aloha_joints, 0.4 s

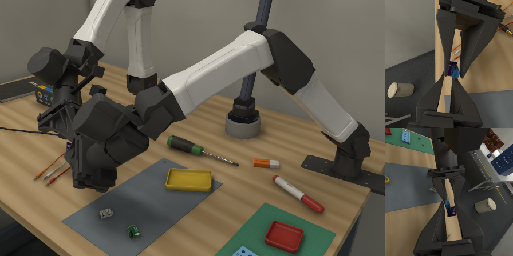R joints 0 0 135 -5 53 107, 443 -162 131, 61 61 -51, 75 -23 62, 23. L joints 37 47 68 22 58 106, 467 -161 105, 15 -77 -62, -78 29 -55, 19. Camera 869 380 492, -75 -48 -46, -54 84 0
[0.639, 0.813, 1.188, 0.385, 1.008, 1.844, 0.25, 0.002, -0.007, 2.358, -0.083, 0.917, 1.870, 0.31]

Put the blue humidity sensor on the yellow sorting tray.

[0.639, 0.813, 1.189, 0.385, 1.008, 1.844, 0.12, 0.000, 0.000, 2.365, -0.085, 0.910, 1.856, 0.31]
